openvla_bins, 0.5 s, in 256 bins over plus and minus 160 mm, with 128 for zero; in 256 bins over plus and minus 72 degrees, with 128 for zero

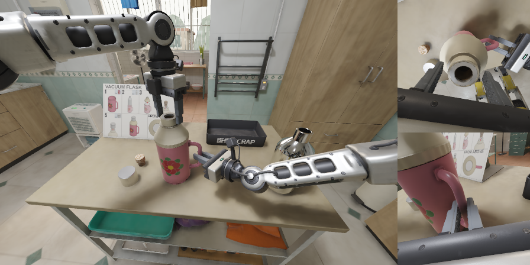R 0 84 490, -71 -19 67, 69 -40 61, 13. L -91 -51 408, 0 83 55, 82 32 -48, 72. Base. Head 6 33. Camera 443, 0 -84 -55

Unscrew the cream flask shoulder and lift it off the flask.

128 128 128 128 128 128 0 128 131 130 128 128 128 94 128 128 128 128 128
